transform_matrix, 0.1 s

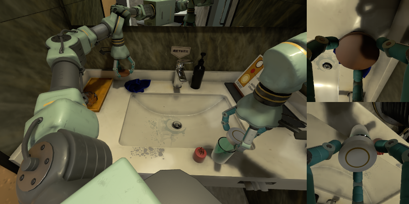R 423 66 150, 0 0 -100, -77 63 0, 59, tips 0 -37 146, 32 19 146, -33 19 146. L 412 688 109, 0 -1 -100, 10 100 -1, 66, tips 0 40 146, 36 -21 146, -36 -21 146. Base. Head 48 42. Camera 81 66 495, 50 55 -67, 74 -67 0
right matrix: -0.635 -0.773 -0.001 0.423 -0.773 0.635 0.000 0.066 0.001 0.001 -1.000 0.150; gripper: 0.059; thumb: 0.000 -0.037 0.146; index: 0.032 0.019 0.146; middle: -0.033 0.019 0.146
left matrix: -0.995 0.096 0.002 0.412 0.096 0.995 -0.006 0.688 -0.002 -0.006 -1.000 0.109; gripper: 0.066; thumb: 0.000 0.040 0.146; index: 0.036 -0.021 0.146; middle: -0.036 -0.021 0.146
base: 0.000 0.000 0.000
head: 0.837 0.732

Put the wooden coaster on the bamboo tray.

right matrix: -0.633 -0.774 -0.001 0.419 -0.774 0.633 -0.002 0.079 0.002 0.000 -1.000 0.134; gripper: 0.044; thumb: 0.000 -0.034 0.146; index: 0.027 0.017 0.145; middle: -0.027 0.016 0.145
left matrix: -1.000 -0.018 0.011 0.372 -0.017 1.000 0.019 0.746 -0.011 0.019 -1.000 0.098; gripper: 0.051; thumb: 0.000 0.034 0.145; index: 0.027 -0.016 0.145; middle: -0.027 -0.016 0.144
